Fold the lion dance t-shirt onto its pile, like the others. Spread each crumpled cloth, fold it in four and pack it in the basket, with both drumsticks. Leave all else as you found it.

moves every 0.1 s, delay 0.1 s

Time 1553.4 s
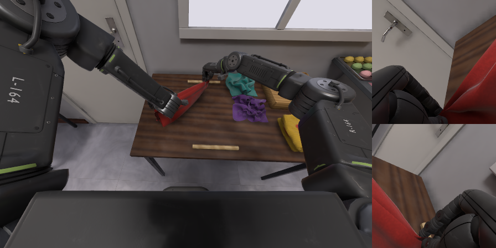C558 R525613387484598515428479566000t513533604i521541605m503540605r489538602l477540592e585563302 L468616343482597517548524415000t513470604i514458605m505459605r490462602l477460592e441521306 E500558

R512518486496500497500 L515514485496500496500
R511519486496500497500 L514515485496500496500
R511520486496500496500 L513517485496500496500
R510520487497499496500 L512517485497500496500
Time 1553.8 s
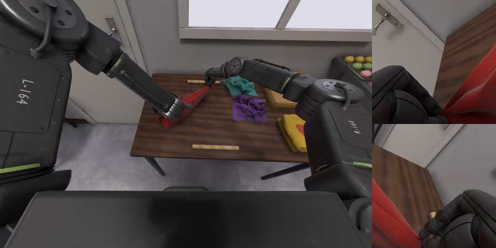C558 R529618383487599511428483567000t513533604i521541605m503540605r489538602l477540592e588562301 L473621339486598512549518414000t513470604i514458605m505459605r490462602l477460592e443524307 E500558

R510520487497499496500 L512518486497500496500
R510520488497500496500 L511518486497500496500e507515505
R509520488497500496500 L510518487497500496500e508514504
R508519489497500496500 L510518487497500496500e506514504
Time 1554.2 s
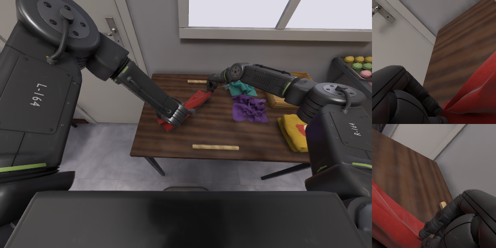C558 R533624379491599507427489567000t513533604i521541605m503540605r489538602l477540592e590564299 L477626334490599509549513414000t513470604i514458605m505459605r490462602l477460592e445528309 E500558

R507518489497500496500 L509518488497500496500e500519505
R507518490497500496500 L509517488496500496500e496521505
R506517491497500497500 L507516490496500496500e492523505
R505516492497500497500 L506515491496500496500e493520504
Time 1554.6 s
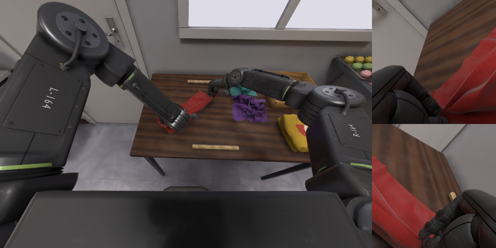C558 R535630376495600504426494567000t513533604i521541605m503540605r489538602l477540592e591565299 L480632331494600506550508414000t513470604i514458605m505459605r490462602l477460592e446533310 E500558

R504515493497500497500 L505514492497500496500
R503513494497500497500 L505513492497500496500
R503511495 L504511493498500496500
R502507496499500498500 L503507495
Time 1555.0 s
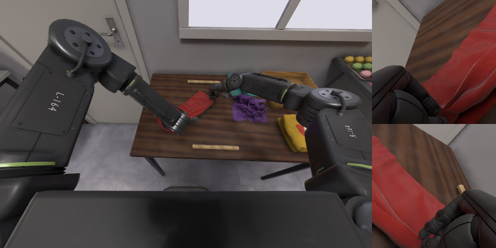C558 R537635374498600501426498567000t513533604i521541605m503540605r489538602l477540592e591567298 L482636328498600502550503413000t513470604i514458605m505459605r490462602l477460592e444538311 E500558

hold
hold
hold
hold
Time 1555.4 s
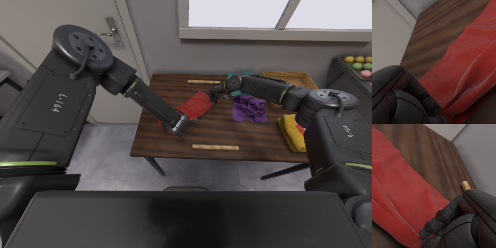C558 R538637374500600500426500567000t513533604i521541605m503540605r489538602l477540592e590568298 L483638327500600501550501413000t513470604i514458605m505459605r490462602l477460592e444540311 E500558

R500502497499500499500 L501501498499501499500
R500504495 L503503497498501499500e493508501
R501506494498500498500 L504504497497501498500e491512501
R501507493498500498500 L505505497497500498500e491514501
R501505495498500498500 L503504497498500498500e491510501
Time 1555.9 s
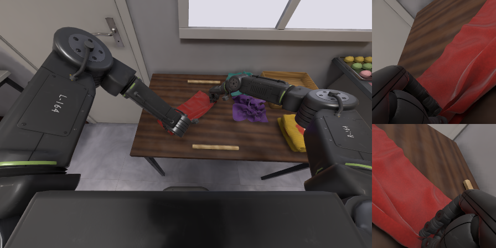C558 R538638373501600499426501567000t513533604i521541605m503540605r489538602l477540592e590568298 L484639327501600499549499413000t513470604i514458605m505459605r490462602l477460592e443541311 E500558

hold
hold
hold
hold
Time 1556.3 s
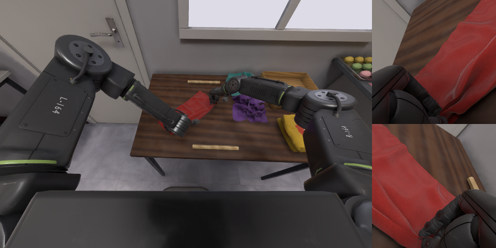C558 R539640372502600497426504567000t513533604i521541605m503540605r489538602l477540592e590568298 L485640326502600497549496413000t513470604i514458605m505459605r490462602l477460592e441544312 E500558

hold
R500499498500500499500t502513495i496493497m500498498r500503501l498502500 L500500499499500499500t502485495i502510496m499503498r499497500l499498501
R501499497499500498500t500498500i497505501m500511501r499511502l496513502 L501500499498500498500t501500499i503497500m498490501r499488502l497488502
R502499497498500497500t500481501i499521501m500527502r498527502l498525501 L502500498498500497500t500516501i503479501m499477501r498474502l498474501
R502499497497500496500t501475501i499525500m500528500r500526500l502525500 L502500497498500497500t500522500i502473500m500473500r500471500l501473499
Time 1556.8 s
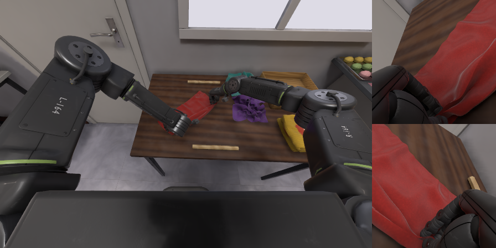C558 R539640372503600497426504567000t512533603i520542606m503542605r489542603l475544593e590568299 L485641326503600496549495413000t513470604i516457605m503457606r489458603l475456593e440545312 E500558

R502499497497500496500t500478501i499524500m501519499r501517499l502518499 L503499496498500496500t499521500m501483499r501480498l502482498
R502499496497500496500i498514499m501508499r502508498l501510498 L503499496497500496500t500511500i500488499m500490499l501491498
R503500496497500496500i499506499r501506499l501505499 L503500496497500496500t500504500r501497499l501496499
R503499496497500496500t500499500m500501500l501503499 L503500496497500497500e491507499
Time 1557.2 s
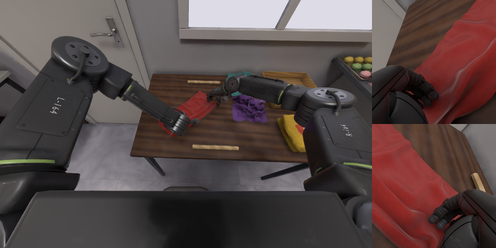C558 R540641371507600493427510567049t512508605i518570606m504570606r490568602l476570593e589567299 L487640325507600493549491413049t513492604i517430605m503431605r489430602l476429592e439545311 E500558

R503499496497500496500e497497503 L504500495497500497500e489510500
R503499495e497496504 L504500495497500497500e488512498
R504499495497500497500e498495501 L505499494497500496500
R504499494497500497500 L504500494497500496500
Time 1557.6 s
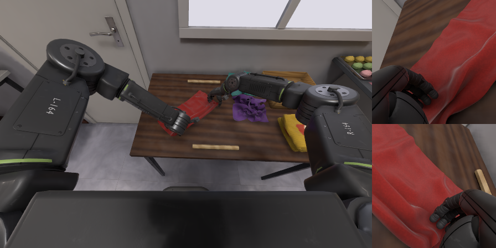C558 R541640370511599491427514567050t512508605i518571605m504570606r490571602l477573592e589565300 L488640324510599490549486414050t513492604i517429605m503429605r490429602l477428592e436546311 E500558

R505500494497500496500 L505500494497500496500
R505499494497499496500 L505500493497500497500
R505499494497500496500 L506500493497500497500
R505499494497500497500 L506500493497500497500
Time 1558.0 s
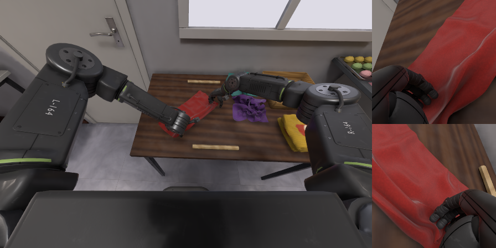C558 R543640368514598488427519566050t512508605i518571605m504570606r490571602l477573592e589564300 L490640323514598488548482414050t513492604i517429605m503429605r490429602l477428592e435548311 E500558

R504499495 L505499495
hold
L501499498
hold
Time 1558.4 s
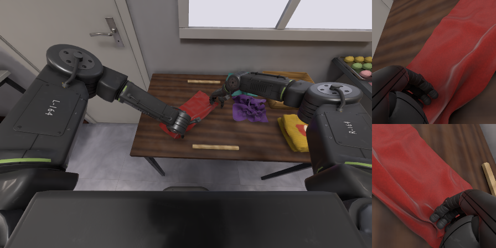C558 R544640367516598485428522566050t512508605i518571605m504570606r490571602l477573592e589564300 L491640321516598485548479415050t513492604i517429605m503429605r490429602l477428592e435548311 E500558

hold
R502493497 L503492496500502502500
R505487495501501500500m500501499 L506484493500505505500
R507480493502502501500 L507476492501507507500
R508476492502504502500 L506472492502509507500
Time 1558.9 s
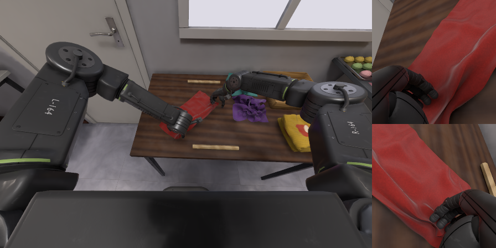C558 R545638366516598485428522566050t512508605i518571605m504571605r490571602l477573592e591563299 L492638320513598484546480414050t513492604i517429605m503429605r490429602l477428592e436547311 E500558

R507474491503505503500 L501470496503511505500e502475498
R505473491503507504500 L495470498504513504500e495471496
R504473491504509504500m500499501 L487469502505515503500e491465492
R504473491504511504500 L481469505506517503500e481464490
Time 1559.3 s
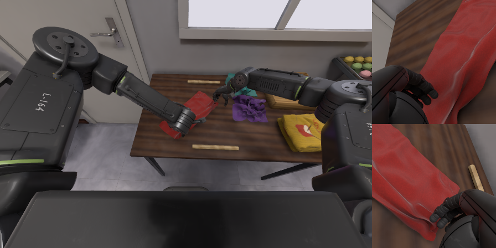C558 R547632364513598487431518570051t512508605i518571605m504571605r490571602l477573592e596559296 L493630319507599486538485409050t513492604i517429605m503429605r490429602l477428592e437541311 E500558

R504473491505513504500 L475468508507518502500e472465486
R503473491505514505500 L470469510507520502500e463468483
R503474492506516505500 L467471512507521501500e456471479
R502476492506517504500 L466472514506522501500e448481476
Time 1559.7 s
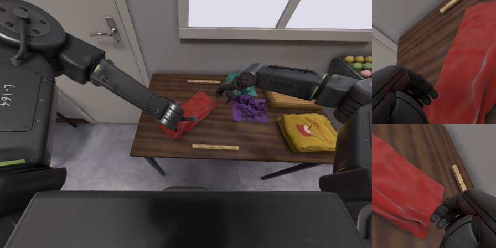C558 R548624362508599491439512579050t512508605i518571605m504570606r490571602l477573592e602554292 L486621321502600492521492403050t513492604i517429605m503429605r490429602l477428592e430529307 E500558

R503477494505517503500 L468475515506522501500e443492475
R503479495504517502500 L471477517505522500500e442501473
R503481497503517502500 L475479519505521500500e445506473
R503483499503516501500 L479481521504521500500e451510474
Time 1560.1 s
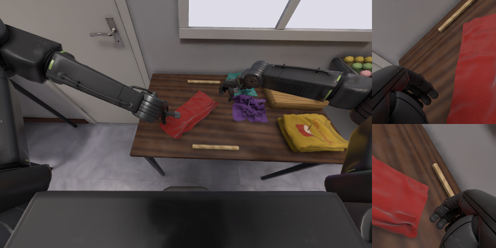C558 R549617361503600496454505589050t512508605i518571605m504570606r490571602l477573592e607551288 L477613326501600498498498400050t513492604i517429605m503429605r490429602l477428592e414525300 E500558

R504484500503516501500 L482483524504521499500e459513476
R503486501502515501500 L485485526503520499500e465513479
R503487502502515501500 L486487528503519499500e473514483
R503489502501514500500 L488488528503518499500e480513487
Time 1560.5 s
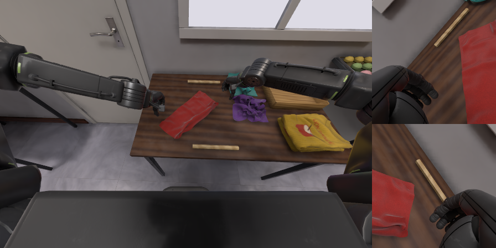C558 R551612361501600499471502596050t512508605i518571605m504570606r490571602l477573592e608549286 L471607335501600502474502404050t513492604i517429605m503429605r490429602l477428592e400528293 E500558

R503490503501513500500 L489490528503517499500e484514490
R503492503501512500500 L491492527502515499500e489513494
R502493503501510500500 L493493525502513499500e493510497
R502495503501509500500 L494494522502511499500e496508499
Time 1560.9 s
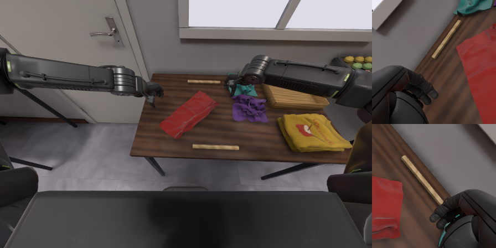C558 R552609362500600499485501599050t512508605i518571605m504570606r490571602l477573592e608548287 L468604344502600504457504410050t513492604i517429605m503429605r490429602l477428592e394532289 E500558

L496496515501508500500e499505501
hold
hold
hold
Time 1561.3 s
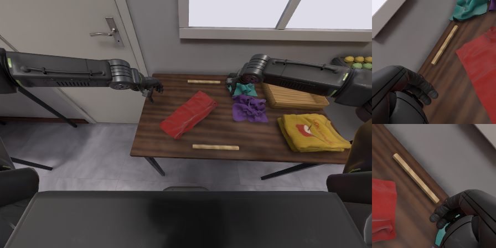C558 R552608363500600500491500600050t512508605i518571605m504570606r490571602l477573592e607548287 L467603348503600504450505414050t513492604i517429605m503429605r490429602l477428592e394534289 E500558

R500499499
hold
B500501499
B502507490
B506518473
B510531454
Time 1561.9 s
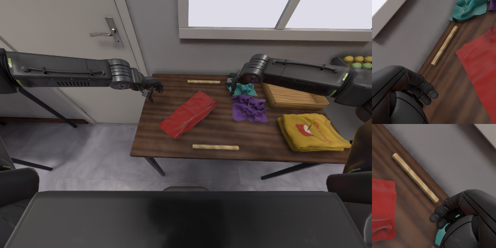C558 R552608363500600500491500600050t512508605i518571605m504570606r490571602l477573592e607548288 L466603349503600505450505414050t513492604i517429605m503429605r490429602l477428592e393534289 E500558

L497501500500500499500 B514540442
B515543437
B515541439
B512534449
